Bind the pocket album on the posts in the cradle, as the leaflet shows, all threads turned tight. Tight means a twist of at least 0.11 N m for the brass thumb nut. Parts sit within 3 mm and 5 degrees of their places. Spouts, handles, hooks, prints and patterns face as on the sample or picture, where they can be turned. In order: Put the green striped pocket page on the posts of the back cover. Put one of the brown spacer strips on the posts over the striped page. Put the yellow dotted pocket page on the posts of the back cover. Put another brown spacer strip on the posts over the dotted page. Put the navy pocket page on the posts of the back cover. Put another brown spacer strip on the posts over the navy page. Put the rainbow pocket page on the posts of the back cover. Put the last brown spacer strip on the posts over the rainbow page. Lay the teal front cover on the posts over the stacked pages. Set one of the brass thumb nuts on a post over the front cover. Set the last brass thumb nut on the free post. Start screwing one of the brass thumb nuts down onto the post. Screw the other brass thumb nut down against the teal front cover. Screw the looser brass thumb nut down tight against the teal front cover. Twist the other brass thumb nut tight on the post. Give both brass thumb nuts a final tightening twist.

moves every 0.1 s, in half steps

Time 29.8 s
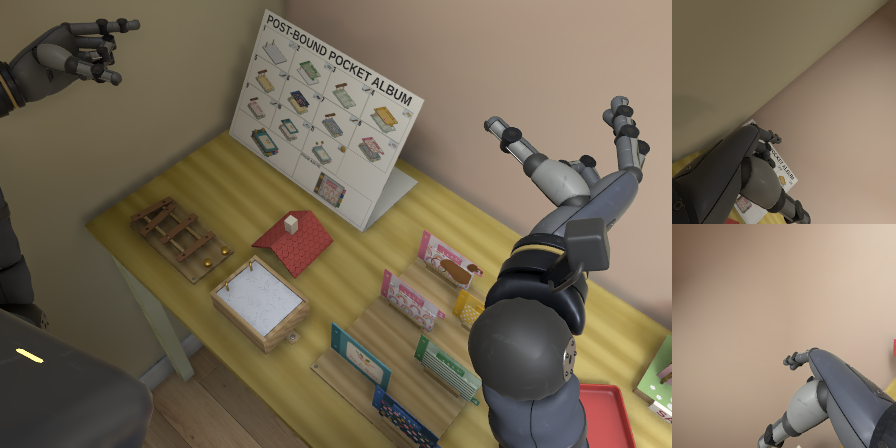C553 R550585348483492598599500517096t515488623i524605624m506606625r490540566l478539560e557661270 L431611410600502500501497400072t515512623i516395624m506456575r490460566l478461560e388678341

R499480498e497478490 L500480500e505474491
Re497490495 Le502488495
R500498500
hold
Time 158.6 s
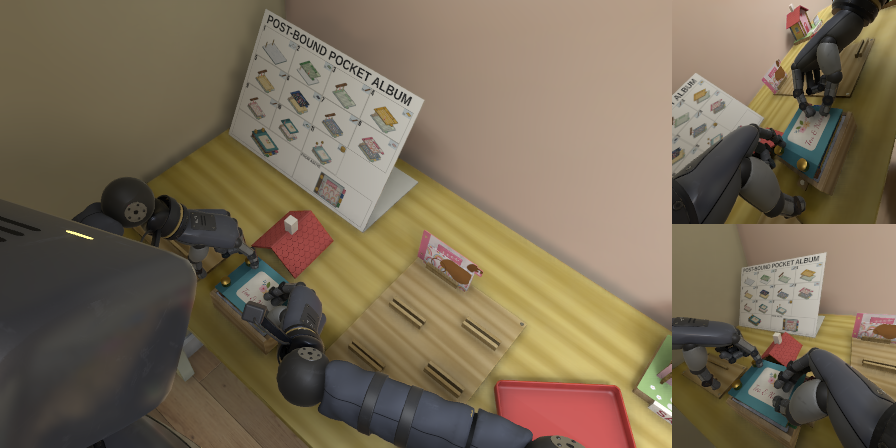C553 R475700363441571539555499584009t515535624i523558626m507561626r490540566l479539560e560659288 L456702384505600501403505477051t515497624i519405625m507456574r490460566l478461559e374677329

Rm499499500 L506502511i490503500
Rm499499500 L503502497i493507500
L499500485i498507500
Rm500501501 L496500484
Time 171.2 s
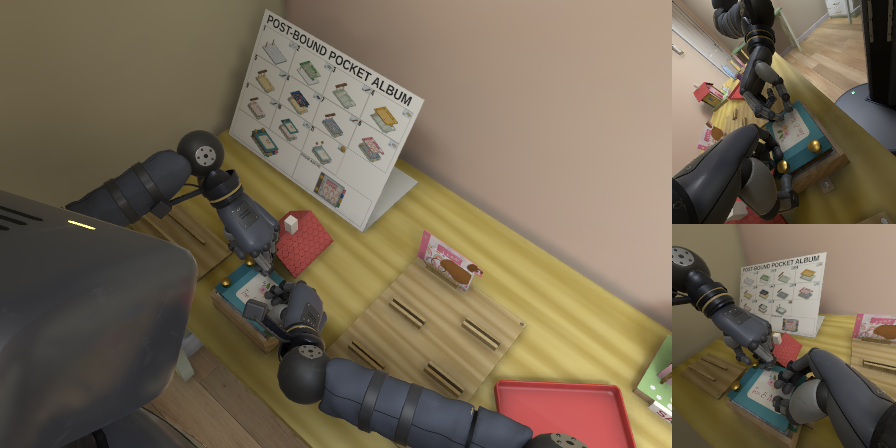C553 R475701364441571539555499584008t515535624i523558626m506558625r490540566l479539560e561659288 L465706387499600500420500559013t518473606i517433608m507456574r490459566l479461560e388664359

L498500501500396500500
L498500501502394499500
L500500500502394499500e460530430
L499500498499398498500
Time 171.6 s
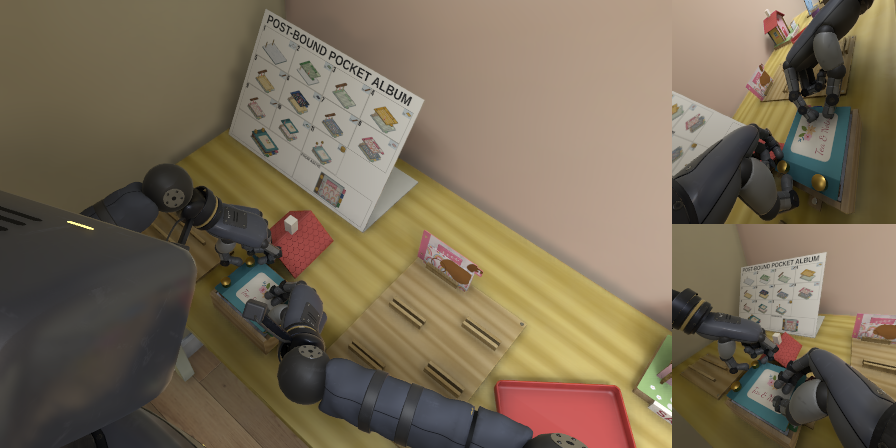C553 R475700364441571539555499584008t515535624i523558626m506558625r490540566l479539560e561659288 L465706387499600500400499495013t518473606i517433608m507456574r490459566l479461560e376670345

Rm500501500 L500500500499426498500
L501500502502468499500
L501502502
hold
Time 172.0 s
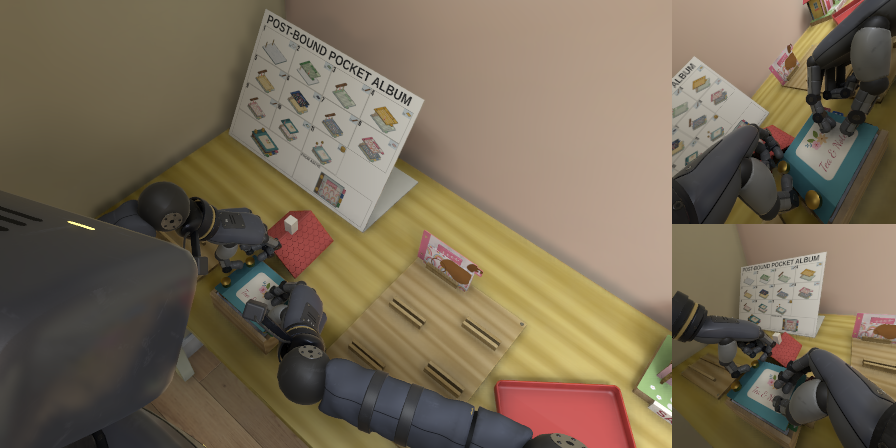C553 R475701364441571539555499584008t515535624i523558626m507558625r490540566l479539560e560659288 L465705387500600500407500463013t518473606i517433608m507456574r490459566l479461560e376673339

hold
Rm499501501
hold
L499502498
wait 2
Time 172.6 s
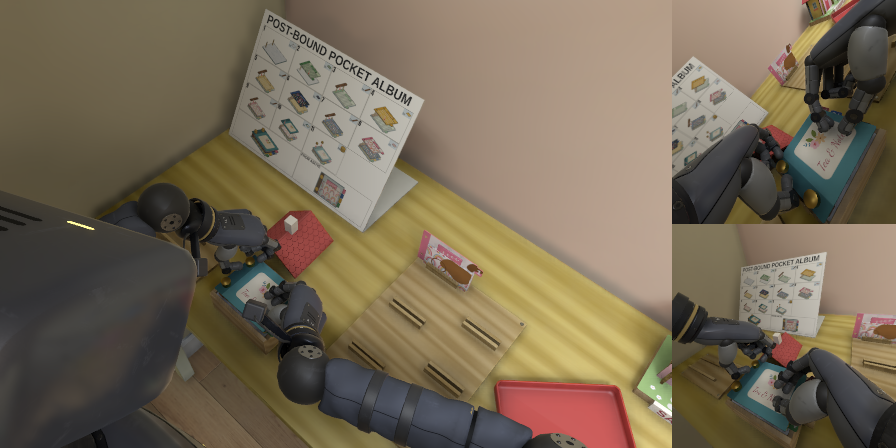C553 R475701364441571539555499584008t515535624i523558626m506558625r490540566l479539560e560659288 L465706387500600500407500463013t518473606i517433608m507456574r490459566l479461560e376673338

Rm500501501 L503498501498498501500t499499501i500502500
Lt500495501i501505500
Li501505500
Rm499501502 L500502500500504500500t500496500i500505500
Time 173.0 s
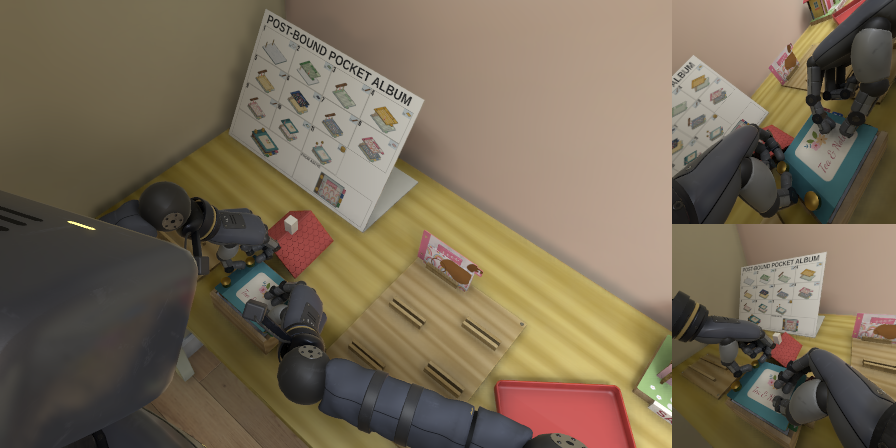C553 R475701364441571539555499584008t515535624i523558626m506558625r490540566l479539560e560659288 L465705387500600500407500462008t518470607i518437608m507456574r490459566l479461560e376673339

L500502500500526500500i500505500
L501502502500552500500t500498500i501505500
L501502502500578500500t500499500i500501500e509472554
L501502502500594500500t501494496i502508495m500500499r500500499l500500499
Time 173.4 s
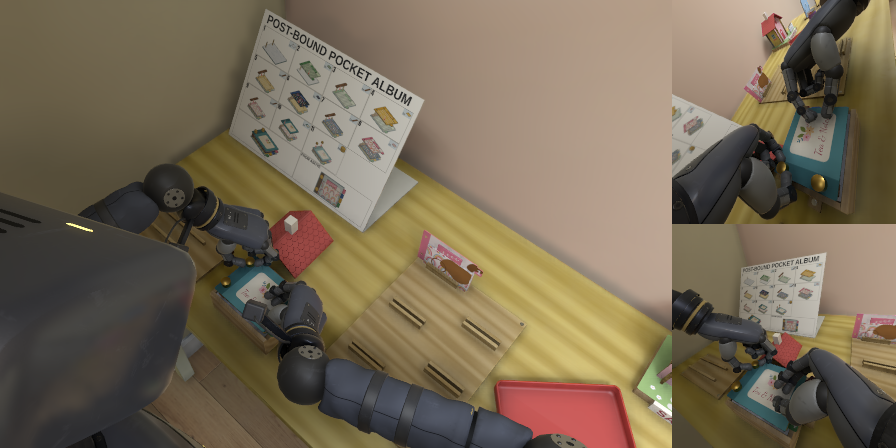C553 R475700364441571540555499584008t515535624i523558626m506558626r490540566l479539560e560659288 L465706387500600500400500506005t518468607i518440608m507456574r490459566l479461560e376669346

L501502502498602501500t501485491i503515490m500500497r500500497l501500497
L503500501498604501500t502479487i504520486
Rm500501500 L502500499500604500500t501480488m500500497r500500497
L500500500500604500500t501478487i505522486m500500497r500500497l501500497
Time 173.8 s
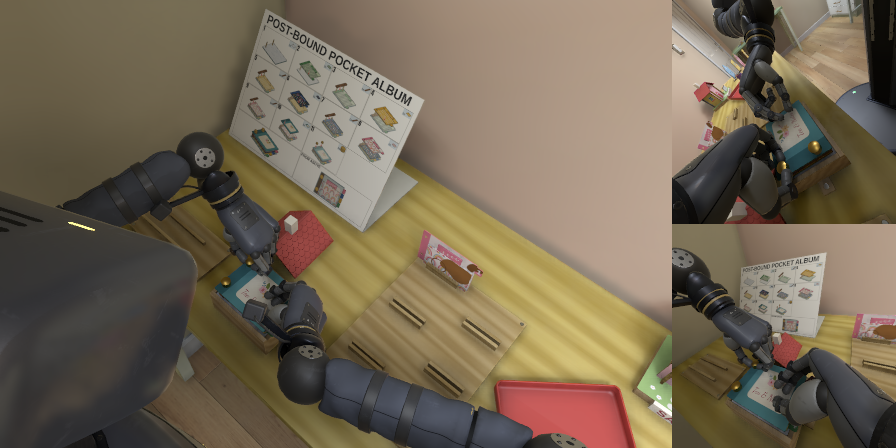C553 R475700364441571539555499584008t515535624i523558626m506558625r490540566l479539560e560659288 L466706386500600500432500574003t520467606i519441608m507456570r490459562l479461557e387663360

L500500500500606500500m500500497
Rm500501501 L502498499501598502500t499484491i503517490e571462549
L500498500501562502500t499494497i501506497m500500501r500500501l500500501e541466536
Lt499501499i500499499m500500502
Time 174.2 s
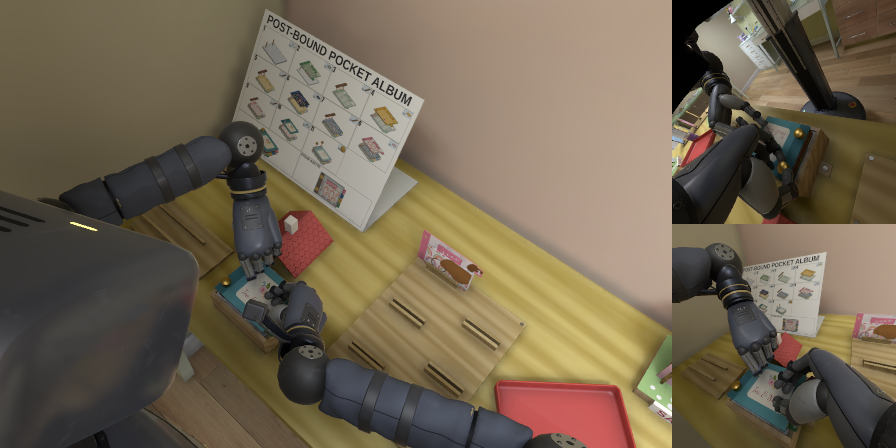C553 R475701364441571539555499584008t515535624i523558626m506558625r490540566l479539560e560659288 L466706386500600500481500598003t521467607i519441608m507456568r491460561l480461555e400656369

Lt499503500i500498499e500486511
L501498502501494502500t499504500i500496499r500500501l500500501
L503498501501460502500t499504500i500496500
L502500499500424500500t500502500i500497500
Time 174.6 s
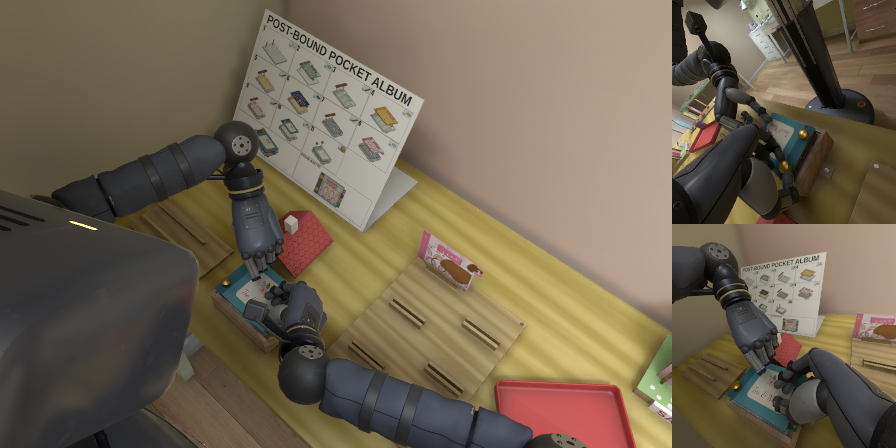C553 R475701364441571539555499584008t515535624i523558626m506558625r490540566l479539560e560659288 L466705387499600501471499596009t520471607i518437608m507456570r491460562l479461556e397655369

L496502501500408500500t499501500i499497500m500500502r500500501l500500501
L496500501500406500500t498500500m500500503r500500502l500500502
L498500501500406500500m500500503
Rm500502501 L498500501500404500500m500500502r499500502l500500502
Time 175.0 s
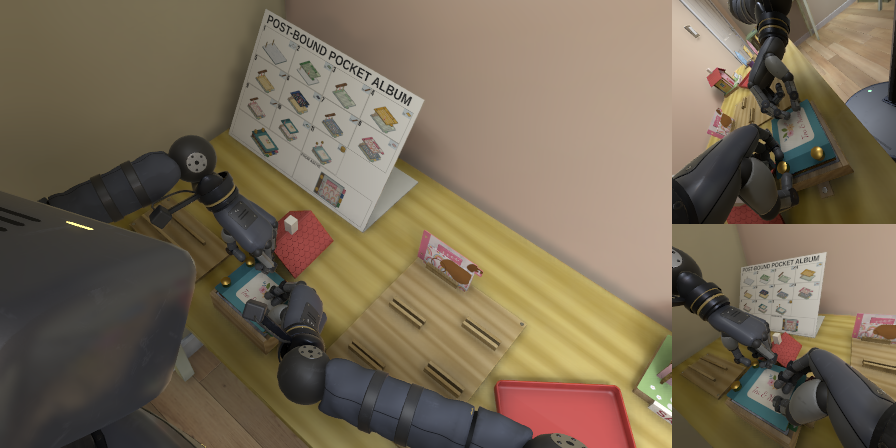C553 R475701364441571539555499584008t515535624i523558626m506558625r490540566l479539560e561659288 L465705387499600500412499547011t518472607i517434608m507456573r491460564l479461558e382659361

L498500501500404500500t499500500r499500502
L500500500500406500500m500500501e452518449
Rm499502501 L500500500499406498500r500500501
L500500500501412497500
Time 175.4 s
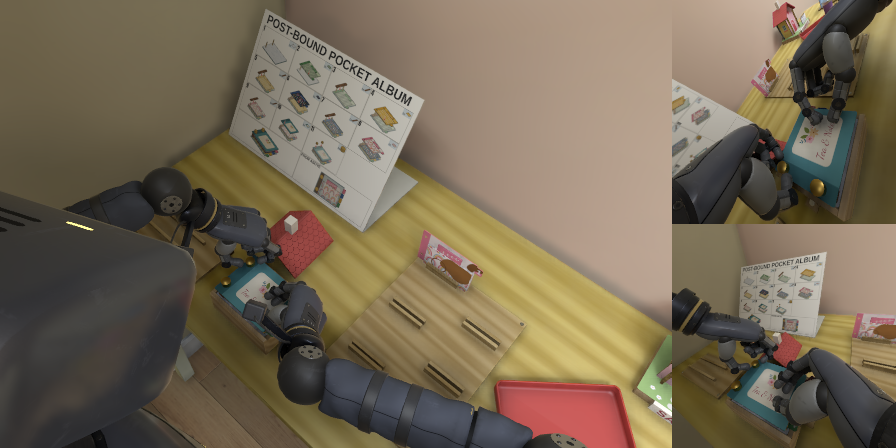C553 R475701364441571539555499584008t515535624i523558626m506559625r490540566l479539560e560659288 L465705387500600499402500478011t518472607i517434608m507456574r490460566l479461559e371663351

L500500500502444499500
hold
L501502502
Rm500501501 L501502502498500501500t500496500i501504500
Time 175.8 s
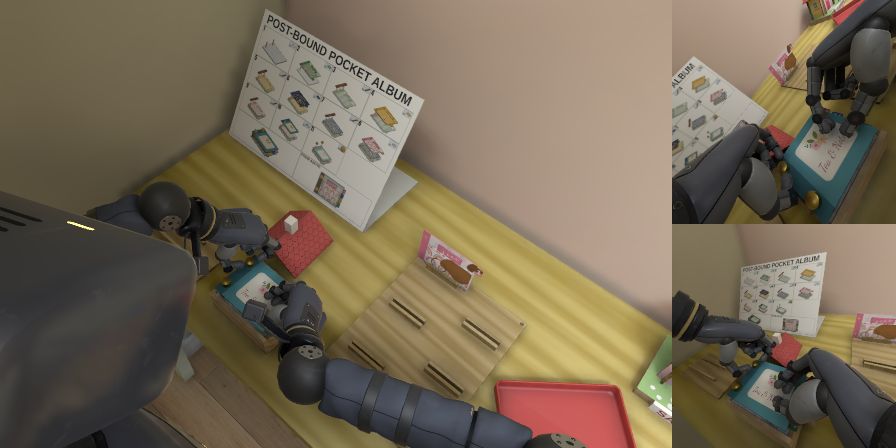C553 R475700364441571539555499584008t515535624i523558626m506559625r490540566l479539560e560659288 L465705387500600500407500463011t518472607i517434608m507456574r490460566l479461559e370665347

Rm500501501 L500502500t500495500i501505500
L500502500
Li500505500
Lt500503500i500503500
Lt501495497i501507497m500500499r500500499l500500499
Lt502487493i503513492m500500497r500500497l501500498
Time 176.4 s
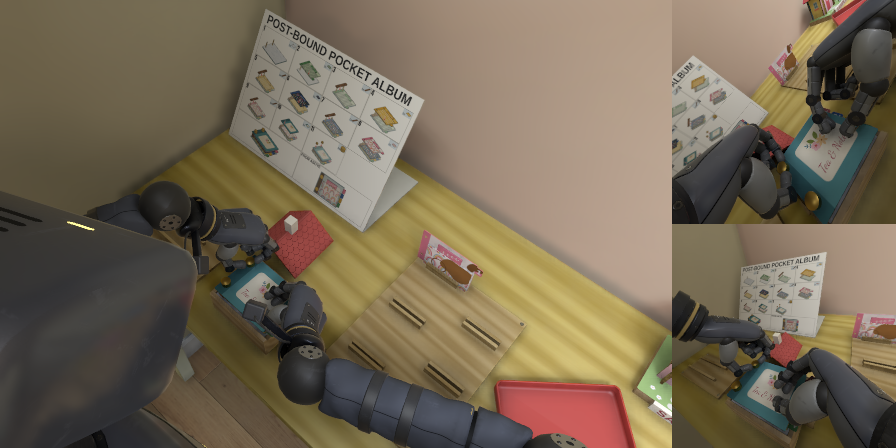C553 R475701364441571539555499584008t515535624i523558626m506558625r490540566l479539560e560659288 L465705387500600499407500463005t518469606i518440608m507456574r490460566l479461559e370665347

Lt502481489i504517488l501500497
Lm500500497r500500497
Lt501484492i502517490m500500497r500500497l501499497
L500502500500504500500t500489495i502513494m500500497
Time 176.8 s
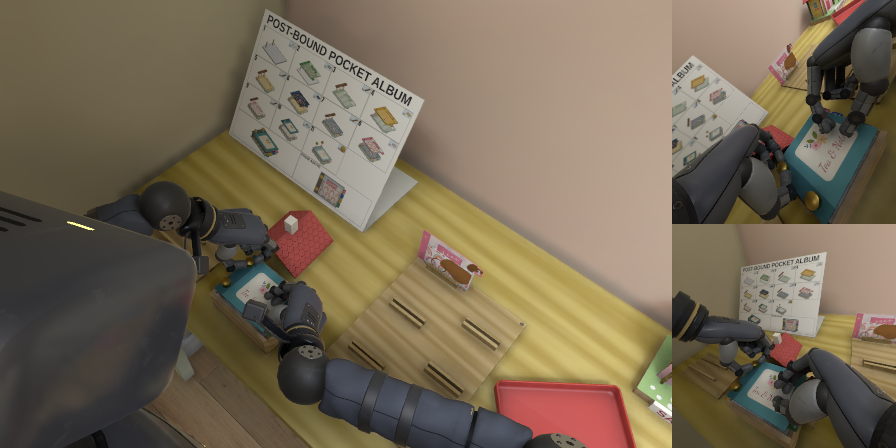C553 R475701364441571539555499584008t515535624i523558626m506558625r490540566l479539560e560659288 L465706387500600499407500463004t518467606i518440608m507456570r490460562l479461556e370665347

L500502500500526500500t500490495i502511494m500500497r500500497l500499498
Rm499501502 L500504500501552502500t501488494i503513492m500500497r500499497l500500498
L501504502501576502500t501486492i503516490m500500497l500500498e516476543
L502504499498594501500t501483491i502517489m500500497r500499497l500499498
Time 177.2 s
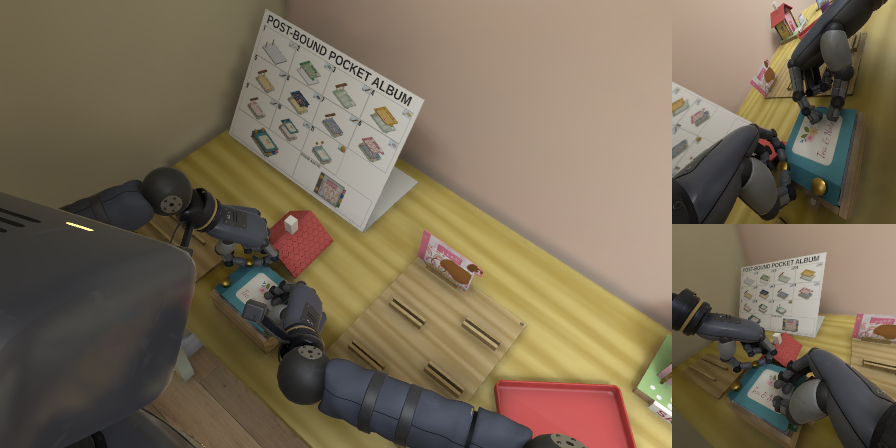C553 R475700364441571539555499584008t515535624i523558626m506558626r490540566l479539560e560659288 L465706387499600500400499497003t517467606i523441608m507456566r490459559l479460553e371661353

L503504497498604501500t502481489i499518488m500500497
Rm500502501 L502504499500604500500t504479488i501520486m500499498r500499498l500499499
L503504501499604498500t504478487i503522485l500499499
L503504501498604501500m500499499r499499499
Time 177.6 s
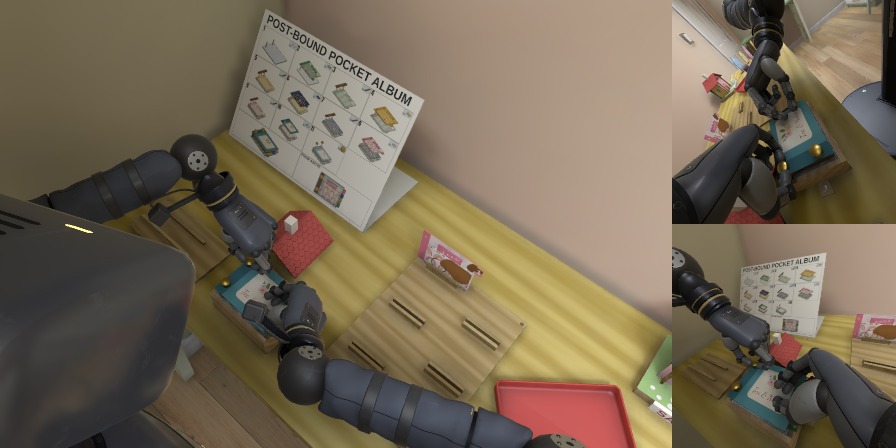C553 R475700364441571540555499584008t515535624i523558626m506558626r490540566l479539560e560659288 L465705387499600501419499559004t518467606i519440608m507456563r490458557l478459552e384658364

L502504499498604501500r499499499
L502504499500598500500t501483491i504517490
Rm500502501 L502502499501562502500t499494497i501506497r501500500
L503502501501524502500t499501500i500499500m500500501
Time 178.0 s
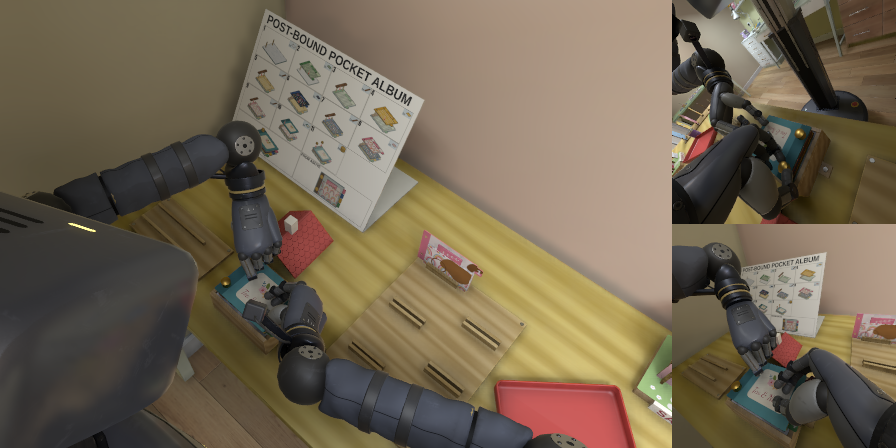C553 R475700364441571539555499584008t515535624i523558626m506558626r490540566l479539560e560659288 L466705386500600500478500598004t521467606i518441608m507455563r490458556l478458551e399654370

Lt499502500i500497500
L502500499500494500500t499504501i500496500
L503500501500460500500t499505500i499496500
L501500502500424500500
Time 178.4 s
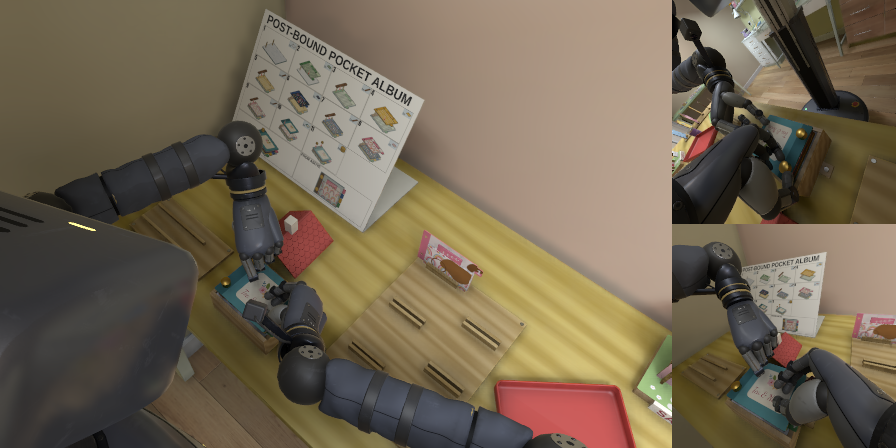C553 R475701364441571539555499584008t515535624i523558626m506558625r490540566l479539560e560659288 L466706386500600501471499596010t520471607i518437608m507455564r491458556l478458551e397655370

L496500501500408500500i499497500m500501501r500501502l500501501
L496500501500406500500t499499500m500501505r500503503
L499500503500404500500m500500506r499501506l500502505
L499500503500404500500t499499500i500500499m500500506r499501504l500501504
